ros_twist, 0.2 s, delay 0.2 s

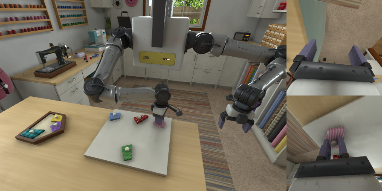R 305 69 885, 0 0 -100, 98 -19 0, 24. L 320 412 938, 0 0 -100, 0 100 0, 94. Base. Camera 873 116 1398, -82 -20 -54, -25 97 1

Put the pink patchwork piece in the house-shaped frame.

right_twist: {linear: {x: 0.000, y: 0.000, z: 0.015}, angular: {x: 0.00, y: 0.00, z: 0.00}}
right_gripper: {position: 0.010}
left_twist: {linear: {x: 0.000, y: 0.000, z: 0.000}, angular: {x: 0.00, y: 0.00, z: 0.00}}
left_gripper: {position: 0.094}
cmd_vel: {linear: {x: 0.000, y: 0.000}, angular: {z: 0.00}}
